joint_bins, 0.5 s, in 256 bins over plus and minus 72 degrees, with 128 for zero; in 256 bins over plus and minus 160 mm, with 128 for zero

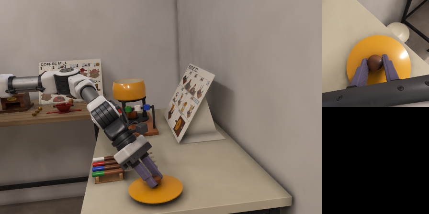R joints -4 91 99 76 117 55 -54, 868 -406 45, 54 -31 -78, -50 -87 0, 31. Torso joints 610. Base. Camera 810 -1151 445, 11 96 -25, 99 -13 -6

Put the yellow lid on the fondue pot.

112 142 119 146 122 143 118 50 128 128 128 128
